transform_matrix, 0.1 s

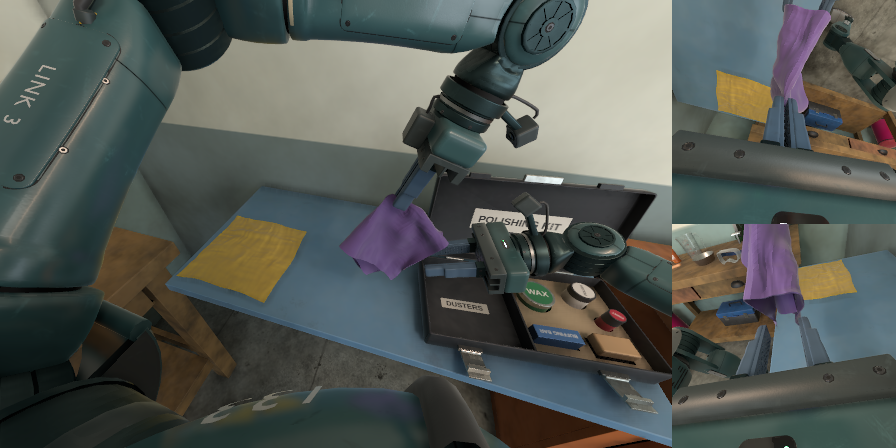R 419 -31 206, -16 94 -31, 98 17 0, 34. L 411 37 322, -5 33 -94, -98 -17 0, 3. Base. Head 20 41. Camera 109 29 525, 71 26 -66, 35 -94 0
right matrix: -0.056 0.985 -0.165 0.419 0.306 0.174 0.936 -0.031 0.950 0.002 -0.311 0.206; gripper: 0.034
left matrix: 0.165 -0.985 -0.054 0.411 -0.929 -0.173 0.328 0.037 -0.332 -0.004 -0.943 0.322; gripper: 0.003
base: 0.000 0.000 0.000
head: 0.352 0.720

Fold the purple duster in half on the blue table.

right matrix: -0.044 0.986 -0.160 0.421 0.257 0.166 0.952 0.004 0.965 0.000 -0.261 0.203
left matrix: 0.165 -0.985 -0.055 0.419 -0.928 -0.174 0.330 0.073 -0.334 -0.003 -0.942 0.330; gripper: 0.000
head: 0.350 0.720
